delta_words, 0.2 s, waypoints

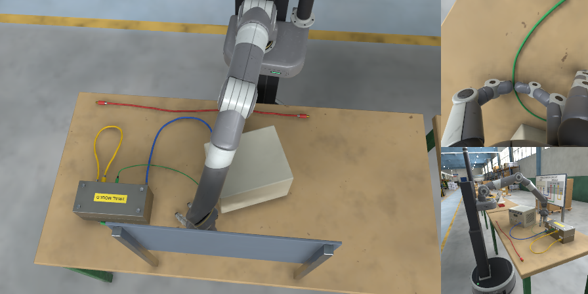R -114 1554 319, -6 100 -4, -61 0 79, 2, tips 0 -15 158, 30 121 160, 0 10 160, -30 125 157. Base. Camera 2408, -3 91 40, 100 3 0

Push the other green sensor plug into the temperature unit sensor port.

R down 2 away 1 tipaway 0 close 2t500504500i500503497m500496500r500499501 B500500500
